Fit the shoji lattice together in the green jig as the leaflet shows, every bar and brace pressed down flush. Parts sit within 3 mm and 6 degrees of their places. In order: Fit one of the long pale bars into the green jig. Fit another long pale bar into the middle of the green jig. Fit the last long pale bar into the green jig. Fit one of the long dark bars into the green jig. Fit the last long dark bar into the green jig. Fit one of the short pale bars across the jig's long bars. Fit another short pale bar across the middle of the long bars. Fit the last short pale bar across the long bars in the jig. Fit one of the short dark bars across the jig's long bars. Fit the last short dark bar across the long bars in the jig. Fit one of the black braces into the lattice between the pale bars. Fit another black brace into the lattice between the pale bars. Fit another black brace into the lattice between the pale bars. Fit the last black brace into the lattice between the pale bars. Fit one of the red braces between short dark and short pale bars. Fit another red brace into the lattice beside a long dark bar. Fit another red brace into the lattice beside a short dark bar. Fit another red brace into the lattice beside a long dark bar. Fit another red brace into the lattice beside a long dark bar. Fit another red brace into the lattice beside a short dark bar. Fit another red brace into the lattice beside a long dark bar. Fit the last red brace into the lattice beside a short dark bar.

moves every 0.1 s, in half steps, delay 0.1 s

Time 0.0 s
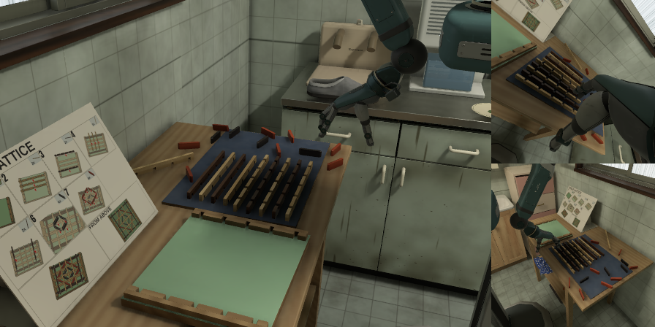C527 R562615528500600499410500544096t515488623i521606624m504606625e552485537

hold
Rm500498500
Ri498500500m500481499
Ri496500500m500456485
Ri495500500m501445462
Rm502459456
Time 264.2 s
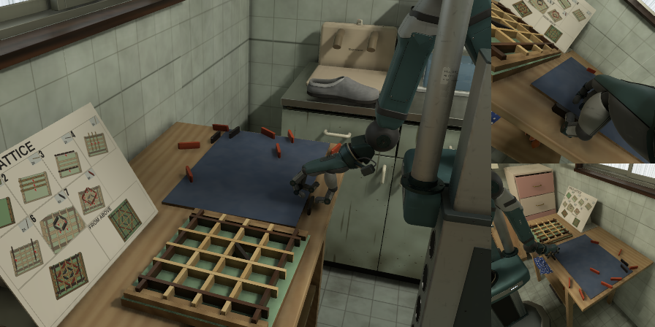C527 R541653515479597491406482530012t517528607i518566607m506543574e605523510

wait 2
R492482501
R483462502
R486444502
R494434501
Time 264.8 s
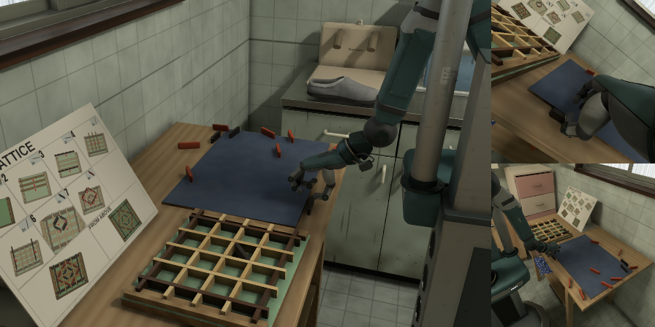C527 R539648515479597491406482530012t517528607i518566607m506543574e612519509

R500444500
R503464500
R500484500500500497500
hold
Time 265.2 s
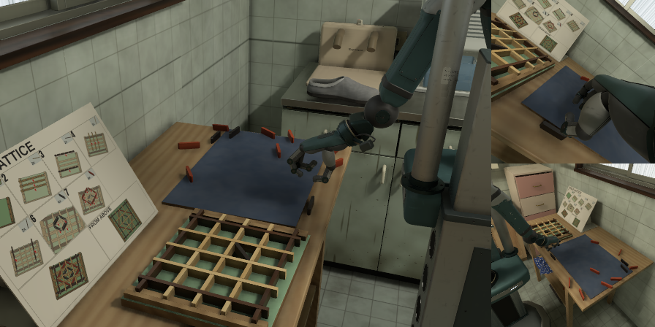C527 R539637515479597491406482530012t517528607i518566607m506543574e622516508

R500500500500500500500
R500500500
Ri499500501
Rt501498504i499504506
Rt500487513i497516515
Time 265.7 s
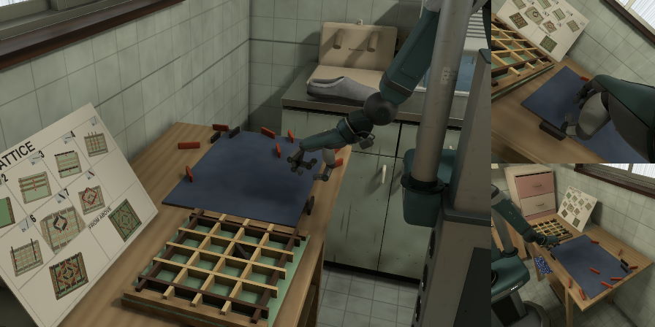C527 R539637515480597491406483530013t517527607i517567609m506543574e622516508

Rt501473517i498530516
Rt499468513i499533509
Rt500473504
Rt498486499
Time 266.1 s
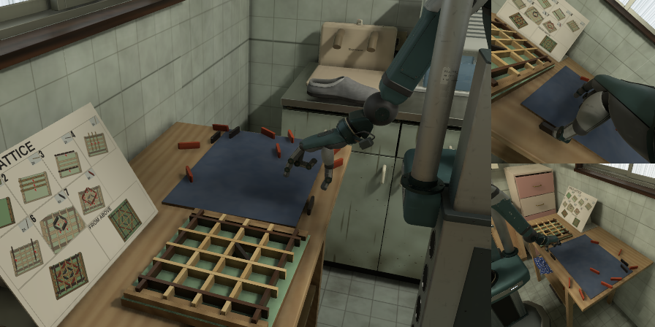C527 R539637515480597491406483530064t517494625i515603624m506543574e622516508

Rt498494498
Ri500501500
hold
Rt499501501i500498501
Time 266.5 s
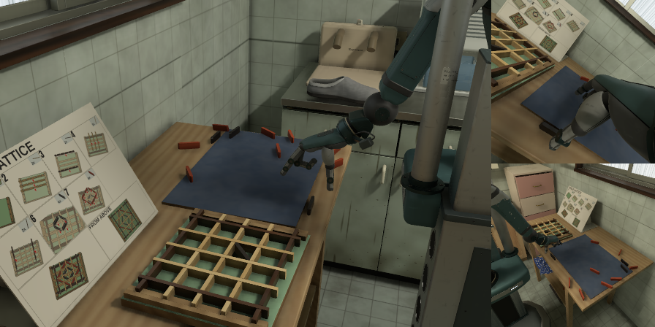C527 R539637515480597491406483530071t516489623i515606624m506543574e622516508

R496500499497502500500t499517501i500488502
R488500496492508501500t500516501
R481500492485514503500t500511500i500487500
R473500489478518505500t501505500i500490500
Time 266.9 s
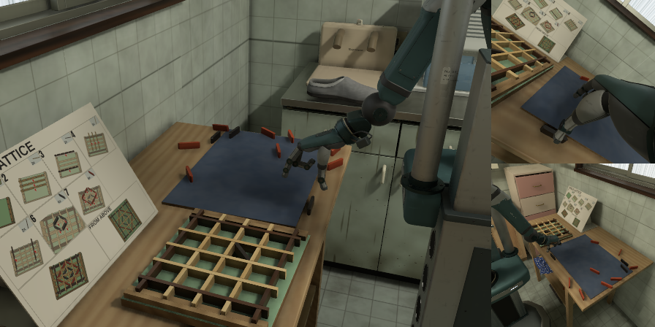C527 R536637514478597486408484536050t515503626i515593626m506543574e620516508

R469500488475520506500t500502499i500489500
R469500488474522507500t500501498i500488500
R470502486474522507500t500508499i500489500
R470502486475520506500t500509500i500488500
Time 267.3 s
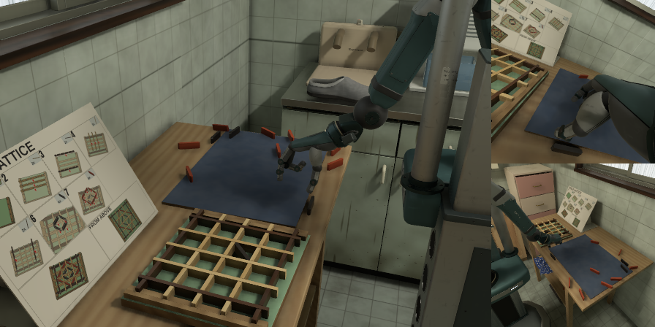C527 R530637511471592474415488551041t515505625i515580626m506543574e616517508

R475500490479516504500t500510500i500488500
R484500495485512503500t500510500i500487500
R492500497t500510500i500494500
Rt500510500i500495500
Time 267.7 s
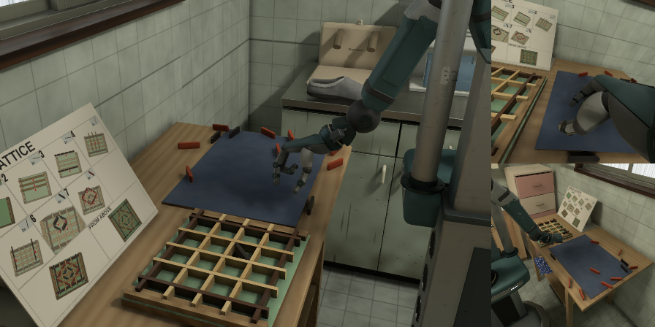C527 R525637509465587464421493561019t515519625i515564626m506543574e612519508

Rt500511500
Rt500501499i500496499
R500500500t500501500i500499500
Rt500502499i500498499 B504500498
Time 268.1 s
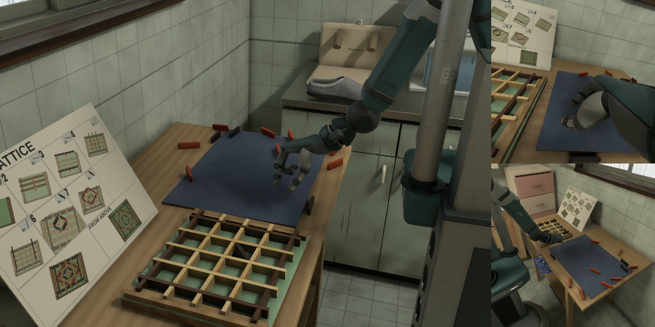C527 R525637509465587464421493561012t515526624i515561625m506543574e612519508

Rt501508499i501495499m500500498 B514500495
Ri501494498m500500497 B528500490
Rm500500497 B542499485
Rt499499501i499503501m500500502 B551499481
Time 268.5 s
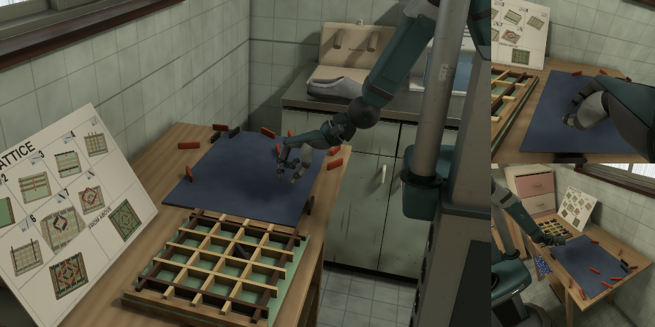C527 R528637523464587466423493563002t516533623i516556624m506544571e615519519

Rt500501500i500501500m500500501 B558499480
Rt499499501i499506502m500500502 B561499479
Ri499504501m500500501 B560499479
B556499480
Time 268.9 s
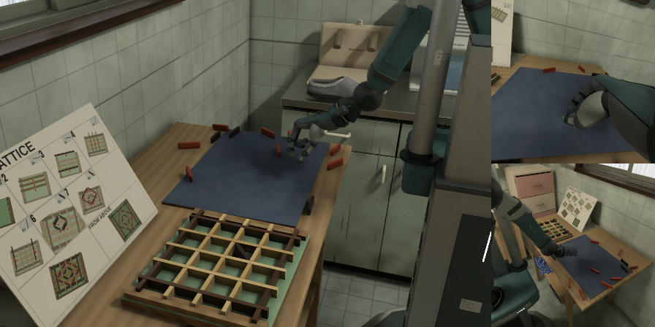C527 R538637555462587468427493568005t515532624i515561625m506543574e624519546

Ri500501500 B549499482
B538499486
B525500491
B511500498
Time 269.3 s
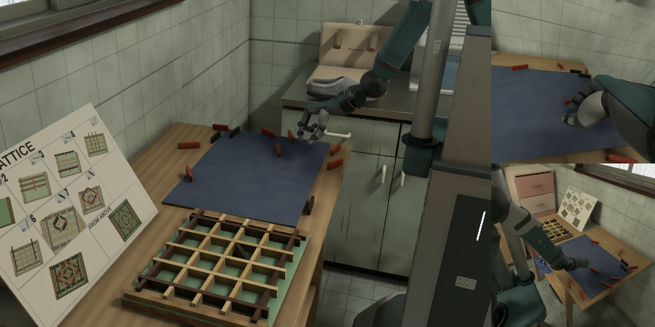C527 R545637576461587469430493571006t515531625i516562625m506543574e631519563

B503500506
B499500519
B499500534
R500500500 B500500547
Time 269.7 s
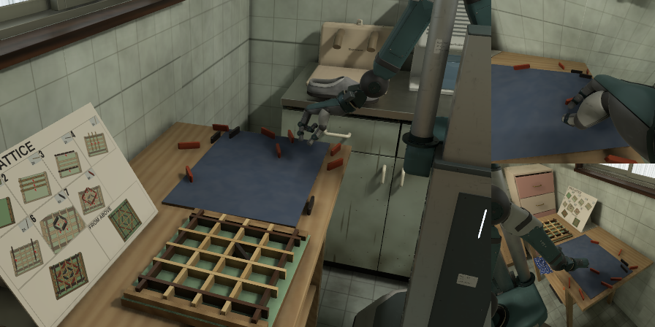C527 R544637570462587467426493567006t515531625i516562625m506543574e630519562

R500500497 B500500558
B500500567
R500500497500500500500 B500500571
B500500573
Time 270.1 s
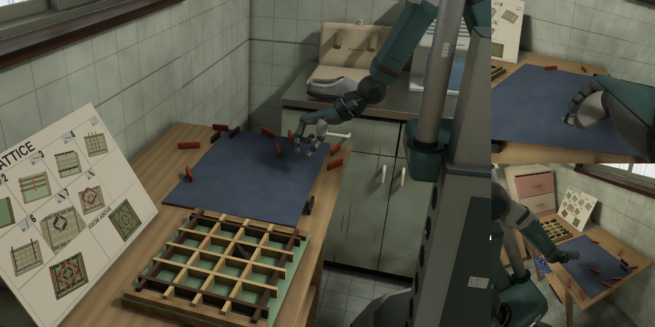C527 R540637547469587461415493552006t515531625i516562625m506543574e627519556

B500500571
B500500566
B500500559
B500500548
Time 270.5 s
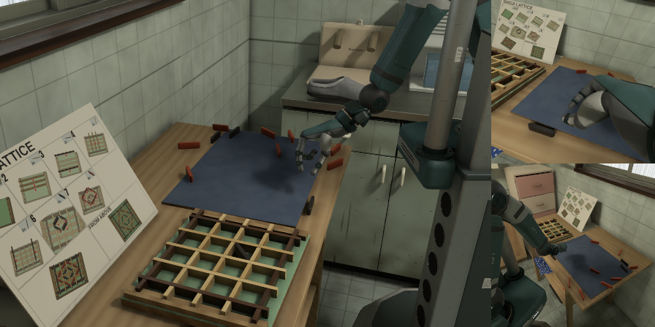C527 R541637526477587456407493536006t515531625i516562625m506543574e625519551

R502498501 B500500535
B500500520
R500500503
hold
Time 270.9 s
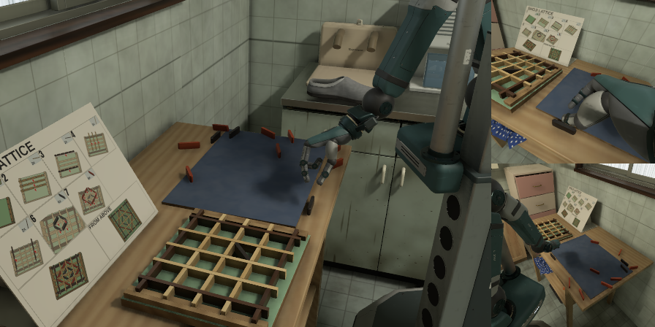C527 R543637515481587454404493527006t515531625i516562625m506543574e624519547

hold
hold
hold
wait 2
R500516500
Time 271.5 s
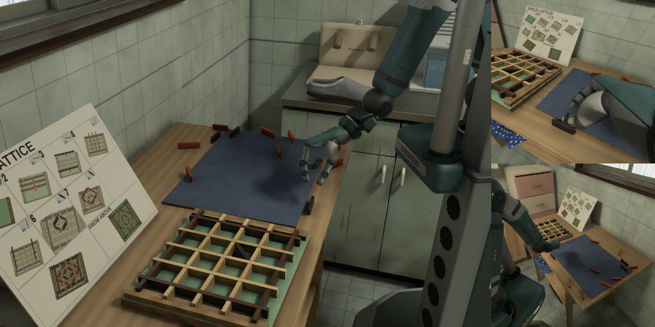C527 R543637516481587454404493527006t515531625i516562625m506543574e624519547

R500534500
R500546500
R501552498499500502500
R501546498
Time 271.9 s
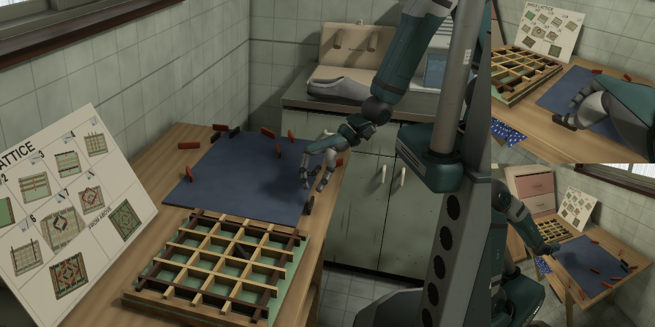C527 R543645516481587454404493527006t515531625i516562625m506543574e615524544

R501536498
R500522500
R500514500
hold
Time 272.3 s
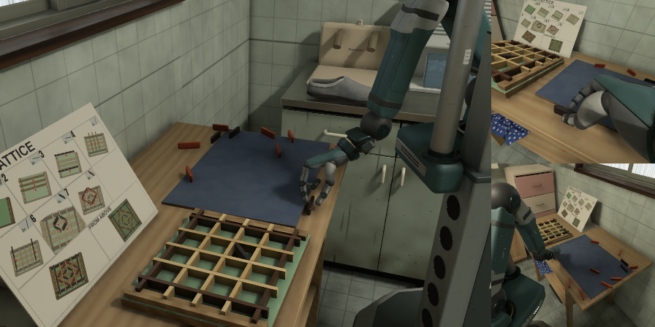C527 R543652515480586454404493527006t515531625i516562625m506543574e610528543

R500502500
hold
hold
Rt500506500i500495500
hold
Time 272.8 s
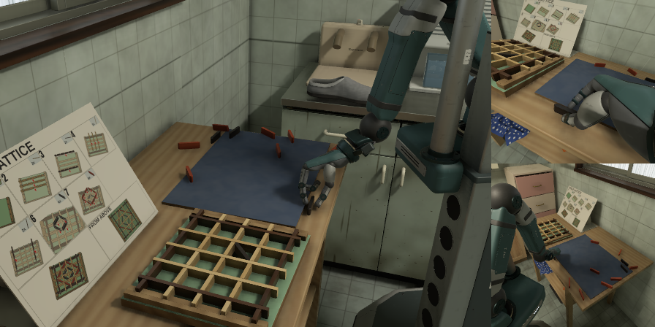C527 R543653515480586454404493527006t515532625i516562625m506543574e609528543

Rt500506500i501495500
Rt500506500i501494500
Rt500502499i500497499
R502500501t501506498i501494498m500500499
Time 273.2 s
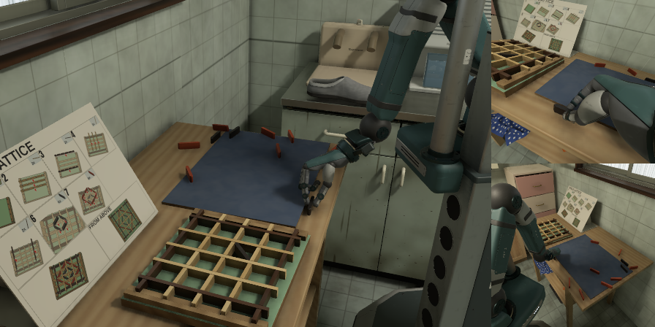C527 R543652515480586454404493527000t515537625i516557626m506543574e610528543

Rt501509496i502490496m500500497
Rt501510496
R500496500t501511496i502490496m500500497
R500488500t501510497m500500497
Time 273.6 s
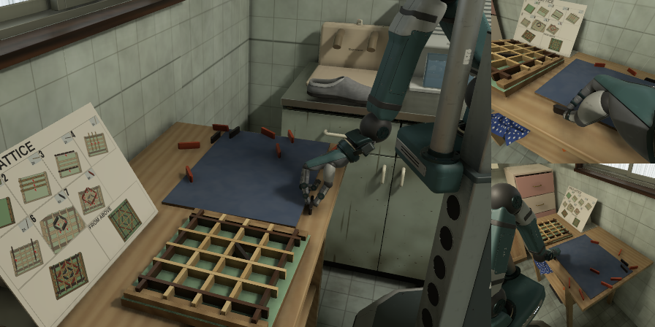C527 R543653515480586454404493527000t515538624i517556626m506544571e610528543

R500476500m500500497
R500464500i501490497m500500497
R497450498
R491438495498502499500m500500497
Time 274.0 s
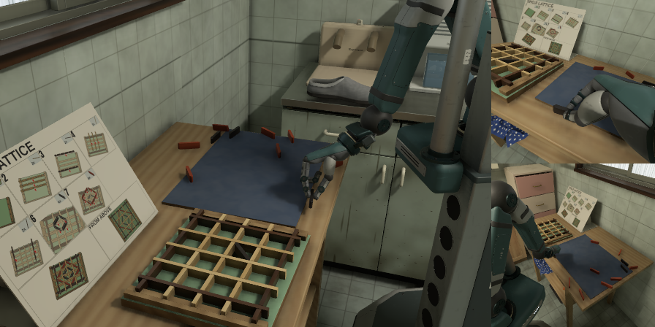C527 R543646515480586454404493527000t515538624i517556626m507544568e614525544

R475442490497502500500
R452462480493504502500m500500497
R446484478493504502500
R457496484494502501500
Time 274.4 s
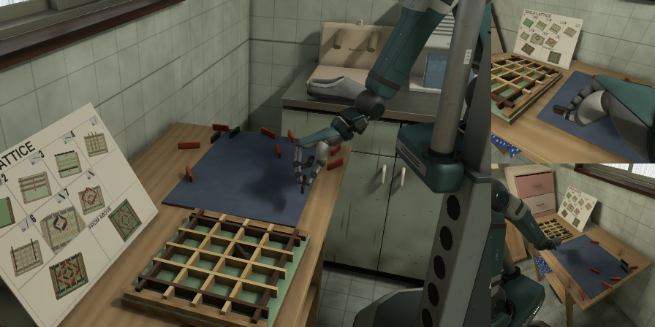C527 R534636512479584451405493530000t515538624i517556626m507544564e619522545

R476498491497502500500t502510497m500501498
hold
R498500499499500502500
hold
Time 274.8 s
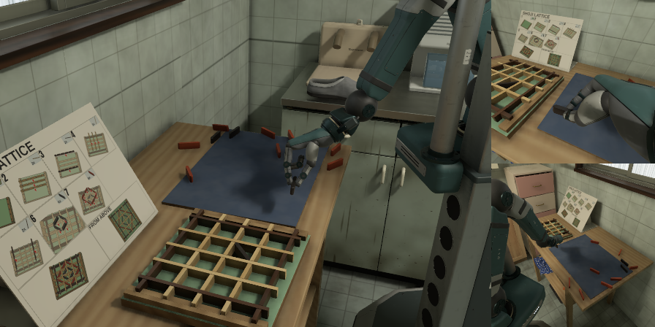C527 R531636510478583450405493531000t515538624i517556626m507545563e618523545

R502500501
Rm499498500
hold
hold
Rm500498500
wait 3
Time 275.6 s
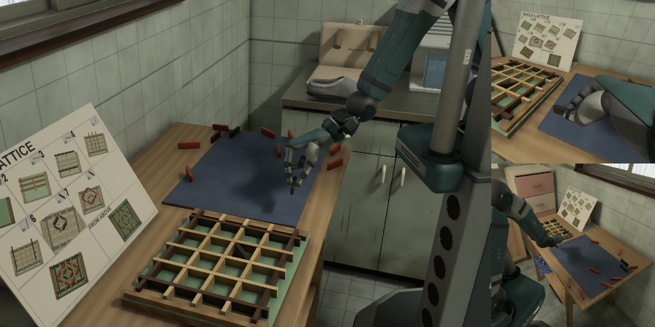C527 R531636511478583450405493531000t515538624i517556626m506541563e618523545

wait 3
B499500500
B495500497
R500500500 B489500493
B482500488
B476500484
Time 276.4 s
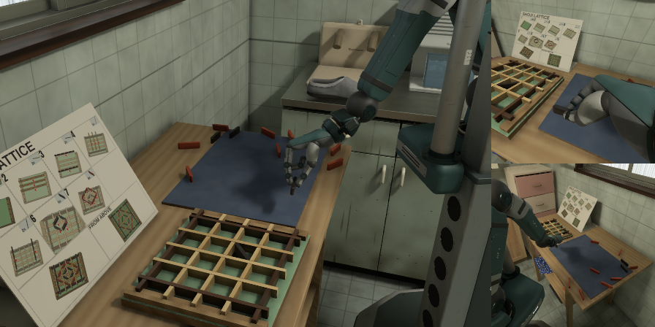C527 R531636510477583450405493532000t515538624i517556626m506541563e618523543

B471501480
R499500502 B465501476
B460501473
R501500498500500500500 B455501471
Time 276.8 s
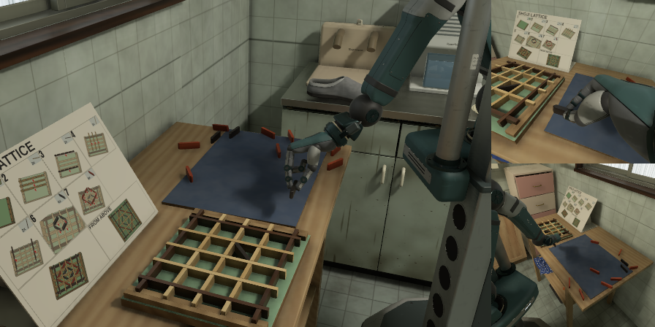C527 R530636505474583451407493537000t515538624i517556626m506541563e619523533

B450502467
B445502463
R500500500 B442502462
B439502460
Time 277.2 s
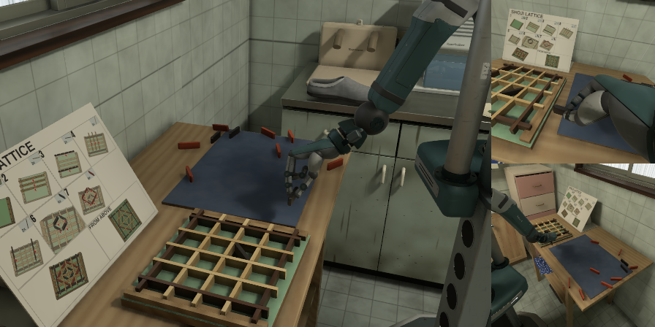C527 R529636495469583454412493548000t515538624i517556626m506541563e621523511

B435503457
B433503455
B430503454
B428503453
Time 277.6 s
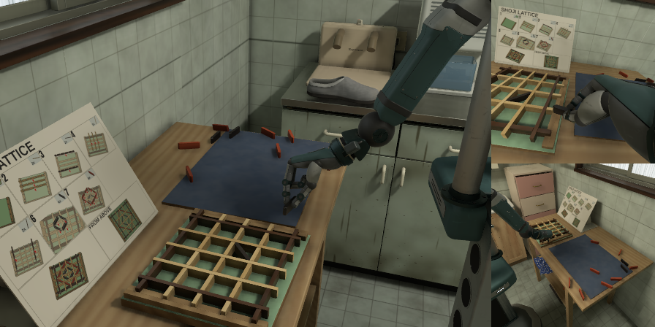C527 R526636485463583459419493559000t515538624i517556626m506541563e619523487

B427503452
B426503451
B426504451
B426504451
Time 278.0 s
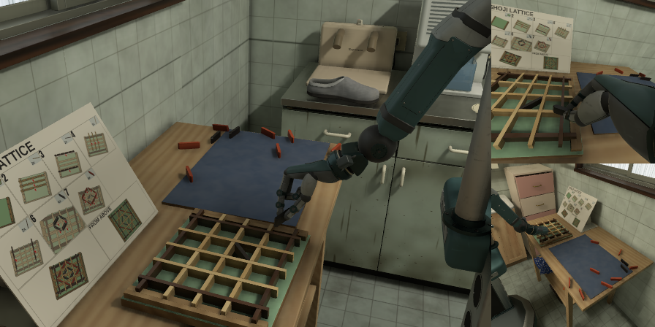C527 R521636473457583465429493570000t515538624i517556626m506541563e613523462

B427503453
B428503454
B430503453
B432503454
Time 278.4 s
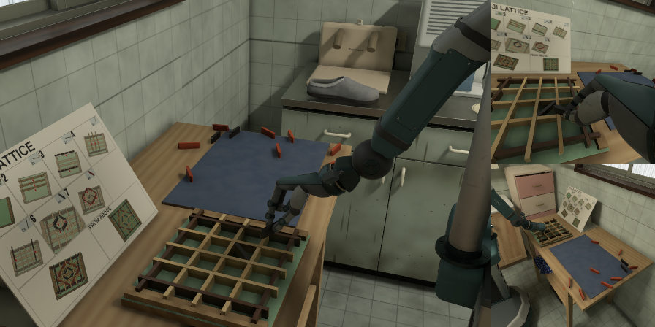C527 R515636462453583472440493580000t515538624i517556626m506541563e604523438

B435503457
B438503459
B441503462
B445502465
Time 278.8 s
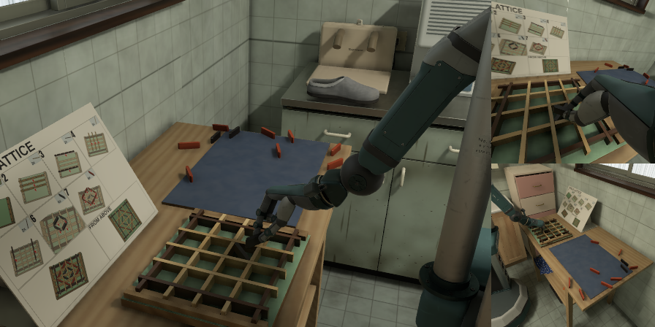C527 R508636454449583478451493587000t515538624i517556626m506541563e593523418

B450502468
B454502470
B459502473
B464501478
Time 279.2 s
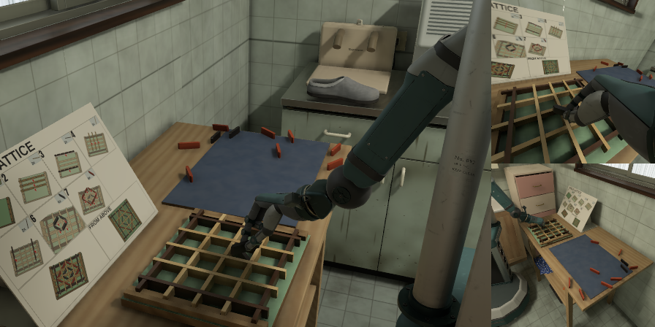C527 R502636448447583483460493591000t515538624i517556626m506541563e584523405

B470501482
R500498500 B475501484
B481501488
R500500500 B487501493
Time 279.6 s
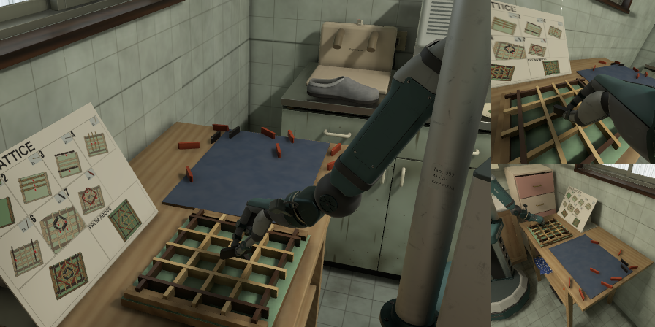C527 R498636445447583486465493594000t515538624i517556626m506541563e578523398

B494501496
hold
hold
hold
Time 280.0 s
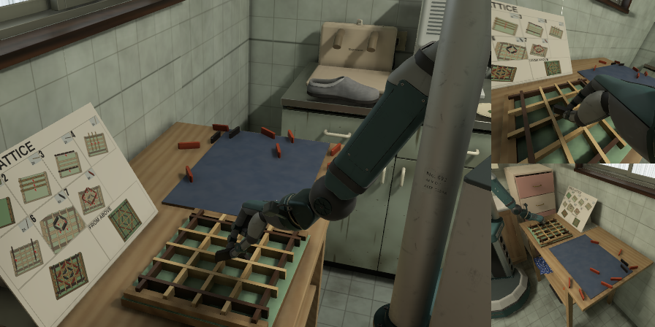C527 R497636444446583486466493594000t515538624i517556626m506541563e577523397

hold
hold
hold
hold
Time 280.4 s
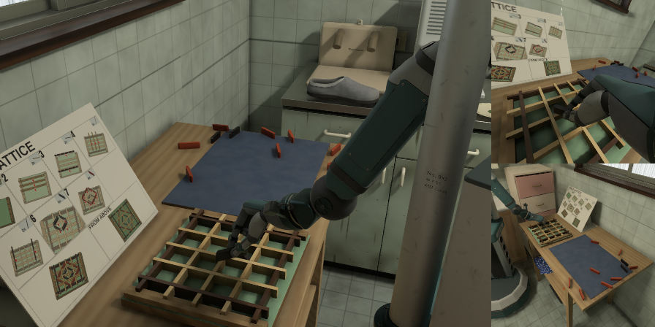C527 R497636444446583487466493594000t515538624i517556626m506541563e577523397

hold
B500500500
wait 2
R499508502498502499500
R499516502495502496500
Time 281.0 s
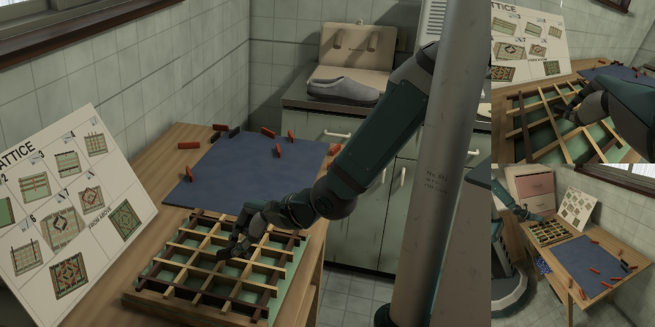C527 R497637444447583486467494594000t515538624i517556626m506541563e577523397

R500520503495502496500
R500520503
R499516502
R500510500
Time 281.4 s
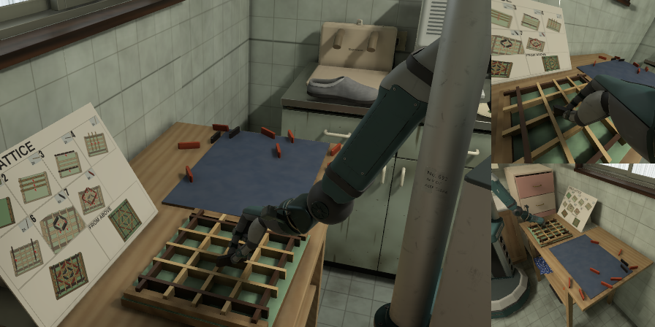C527 R497641445448584485467497594000t515538624i517556626m506541563e574525399

R500504500
hold
hold
hold
hold
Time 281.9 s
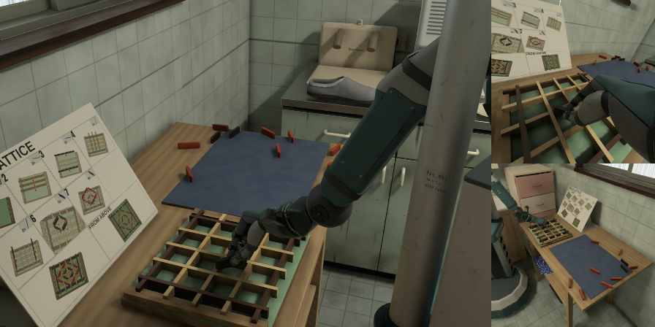C527 R497642445448584485467496594000t515538624i517556626m506541563e574525399

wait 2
R501502498
hold
R500504500
R502506501
R502506501
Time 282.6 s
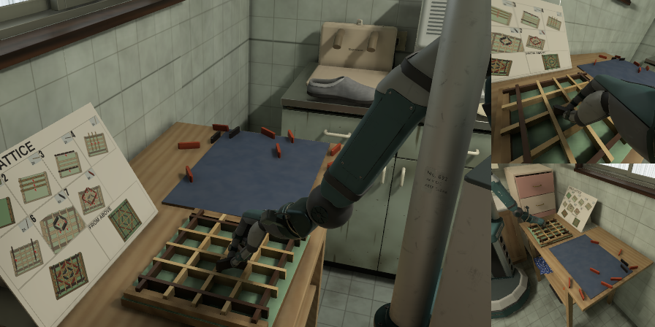C527 R497642445448584485467496594000t515538624i517556626m506541563e573526400

hold
R500502500
hold
hold
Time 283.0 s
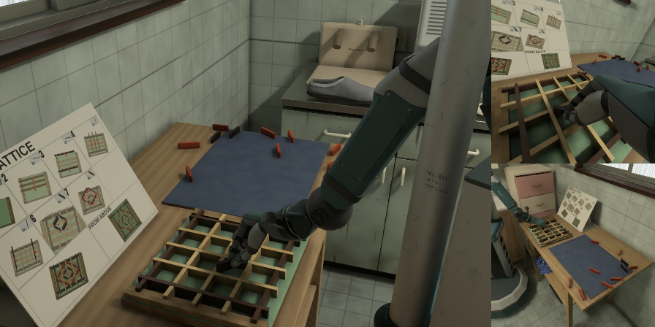C527 R497643445448584485467496594000t515538624i517556626m506541563e573526400

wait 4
R501504498
R501508498
R500514500
R500518500
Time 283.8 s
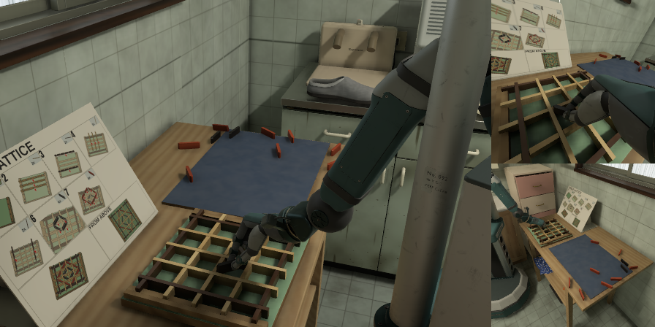C527 R497645445448584485467496594000t515538624i517556626m506541563e572527401

R500516500
R500512500
R500506500
hold
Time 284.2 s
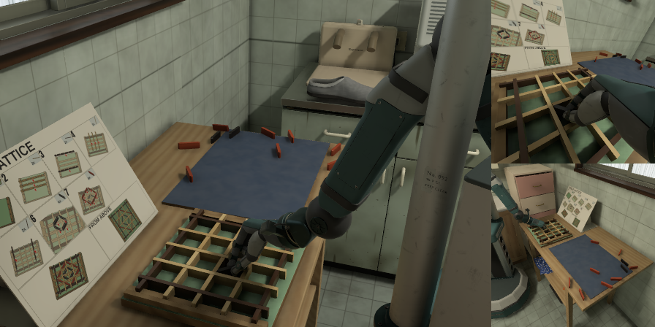C527 R497647445448584485467496594000t515538624i517556626m506541563e570528402

hold
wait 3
Rt501505499i501495499m500499501
Rt499500500i500499500m500500501
Rt500498500i500502500m500501500
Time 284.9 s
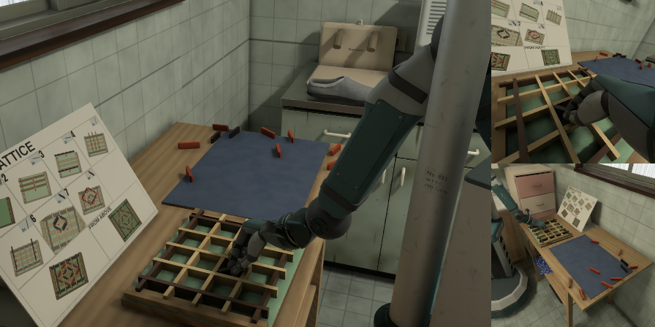C527 R497648445448584485467496594000t515537625i517556626m506541563e570528402

Rt500496500i499504500m500501499
Rt500495499i499506499m500500502
Rm500500506
hold
